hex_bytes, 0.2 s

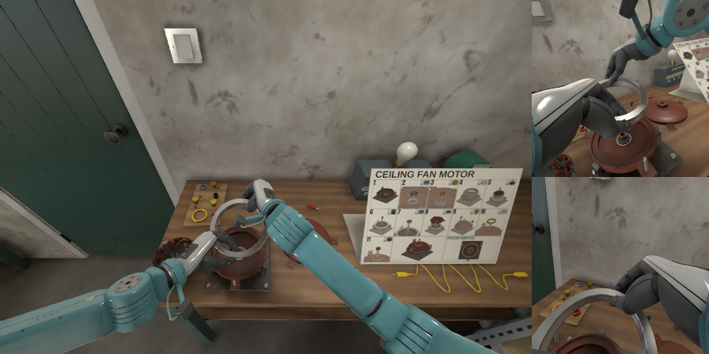R -59 444 377, -55 77 34, 14 -31 94, 8, tips 15 34 124, 20 56 125, 5 57 125. L -85 495 246, 62 75 23, -13 38 -92, 8, tips 14 -32 124, 18 -55 125, 5 -56 125. Base. Head 0 43. Camera 631, 0 68 73, 100 0 0

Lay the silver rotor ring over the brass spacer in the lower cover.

76377A9209437CE932FFF8008008008008008008008008007A088D81E67483A720FFF8008008008008008007F680E7F3800800800800800
